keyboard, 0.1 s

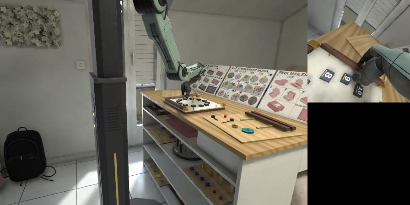R 255 328 1462, -5 100 0, -34 -1 94, 17, tips 20 31 148, 20 83 150, 8 52 86, -13 48 77. Base. Camera 371, 0 25 97, 100 0 0

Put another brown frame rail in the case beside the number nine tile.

> middle 0 0 2
